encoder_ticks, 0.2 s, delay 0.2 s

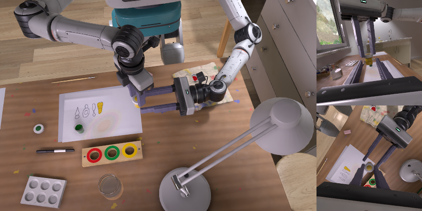R joints 106 23 -91 82 -76 98 -59, 501 -102 920, 0 0 -100, 89 46 0, 35. L joints 50 27 -59 82 -40 46 -85, 500 -86 883, 0 -100 0, -100 0 0, 51. Torso joints 227. Base. Camera 924 -100 1629, -47 7 -88, 17 98 -1
3259,2314,1014,2976,1183,3159,1382,35,2613,2357,1381,2983,1596,2577,1083,51,227,0,0,2048

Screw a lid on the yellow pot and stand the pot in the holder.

3249,2315,1027,2976,1175,3165,1202,25,2618,2339,1372,2978,1588,2560,1088,51,227,0,0,2048
